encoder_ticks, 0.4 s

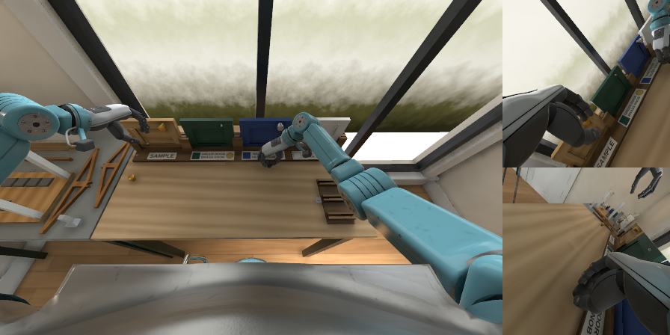R joints 49 6 -31 49 61 -77 -77, 525 -78 54, 0 0 -100, -1 100 0, 20, tips 15 29 124, 24 64 125, 7 64 125. L joints 18 64 -8 116 65 -58 7, 483 341 262, 19 -8 -98, -91 37 -21, 25, tips 15 -27 124, 23 -67 125, 6 -67 125. Torso joints 386. Base. Head 0 56. Camera 114 0 630, 56 0 -83, 0 -100 0
2600,2117,1697,2605,2741,1168,1175,20,15,29,124,24,64,125,7,64,125,2252,2780,1954,3367,2782,1390,2125,25,15,-27,124,23,-67,125,6,-67,125,386,0,0,2048,2048,2686

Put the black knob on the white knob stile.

2600,2127,1699,2648,2741,1143,1205,5,16,38,122,24,59,124,7,59,123,2252,2780,1954,3367,2782,1390,2125,25,15,-26,124,23,-67,125,6,-68,125,386,0,0,2048,2048,2686
